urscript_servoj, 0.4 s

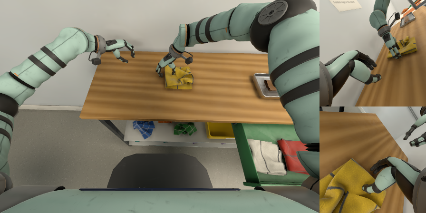R joints 106 24 -128 59 -25 51 88, 567 -36 874, 0 -17 -99, -3 98 -17, 45, tips 12 11 104, 18 68 105, 3 68 105. L joints 55 54 -42 90 109 -50 -9, 581 138 963, 11 -36 -93, -58 73 -36, 23, tips 13 -21 104, 18 -57 105, 4 -57 105. Torso joints 247. Base. Head 0 55. Camera 127 1 1354, 47 0 -88, 0 -100 0
servoj([1.8550, 0.4273, -2.2344, 1.0238, -0.4395, 0.8874, 1.5410]) # right
rq_move(113) # right
set_thumb([0.012, 0.011, 0.104]) # right
set_index([0.018, 0.068, 0.105]) # right
set_middle([0.003, 0.068, 0.105]) # right
servoj([0.9565, 0.9487, -0.7280, 1.5687, 1.9070, -0.8677, -0.1612]) # left
rq_move(181) # left
set_thumb([0.013, -0.021, 0.104]) # left
set_index([0.018, -0.057, 0.105]) # left
set_middle([0.004, -0.057, 0.105]) # left
set_torso([0.247])
set_base([0.000, 0.000, 0.0000])
set_head([0.0007, 0.9586])

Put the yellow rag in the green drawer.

servoj([1.8366, 0.4191, -2.2330, 1.0088, -0.4393, 0.8806, 1.5351]) # right
set_thumb([0.012, 0.010, 0.104]) # right
set_base([0.000, 0.000, 0.0001])
set_head([-0.0009, 0.9591])
